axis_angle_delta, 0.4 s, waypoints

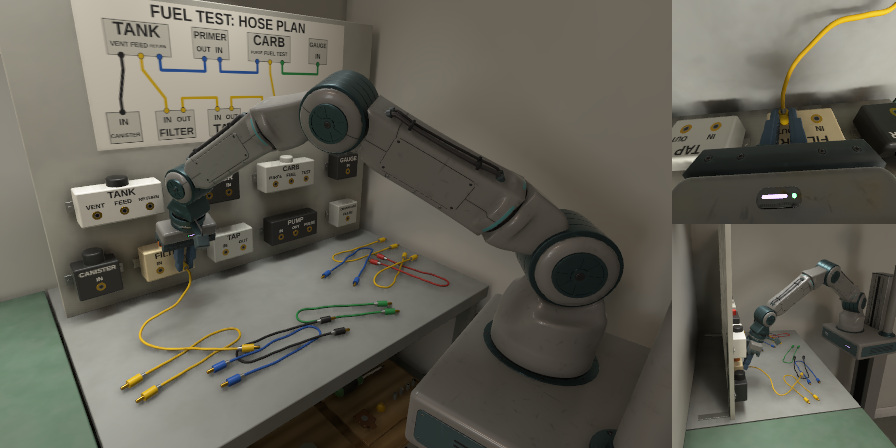R 750 197 83, 35 -6 -94, 18 98 0, 12. Camera 2 610 509, 57 -73 -37, -78 -63 4

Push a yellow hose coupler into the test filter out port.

position: -0.1 0.0 0.1; rotation: -0.23 -0.97 -0.07 0.3; gripper: 2.8
